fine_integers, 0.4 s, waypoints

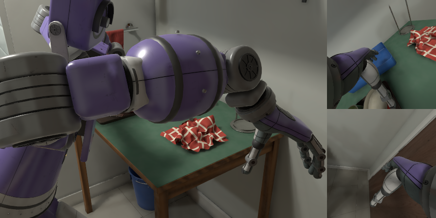R 507 -305 1100, 0 0 -100, 100 0 0, 96, tips 15 -12 123, 21 106 124, 4 106 125, -13 107 122. L 267 573 909, 10 3 -99, -94 -33 -10, 96, tips 17 31 114, 24 -130 110, 4 -120 123, -13 -118 118. Base. Camera 275 -794 1461, 4 90 -43, 100 -6 -2
50729,-30458,109995,22205,22218,34,9600,1493,-1202,12307,2112,10564,12424,394,10633,12532,-1255,10668,12163,26727,57308,90915,-24948,17679,-916,9600,1711,3116,11375,2429,-13036,11042,391,-12007,12318,-1346,-11773,11761,0,0,0

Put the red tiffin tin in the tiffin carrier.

50700,-30421,110004,22203,22212,29,9600,1492,-1200,12307,2112,10562,12425,393,10631,12533,-1256,10666,12164,18933,64489,87235,-25398,16678,-1036,9600,1704,3134,11363,2424,-13015,11109,400,-12022,12329,-1351,-11788,11755,-9,15,1
